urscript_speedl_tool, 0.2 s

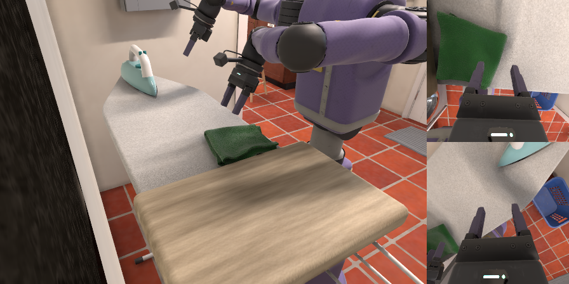R -82 221 931, -50 87 1, 3 0 100, 48. L 45 305 679, -41 88 -23, -47 0 88, 48. Camera 1273, 0 52 85, 100 0 0

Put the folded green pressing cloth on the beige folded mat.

speedl(in_tool([0.000, 0.000, 0.000, 0.00, 0.00, 0.00]), a=5) # right
rq_move(75) # right
speedl(in_tool([-0.002, -0.005, 0.007, -0.05, 0.02, 0.02]), a=5) # left
rq_move(74) # left
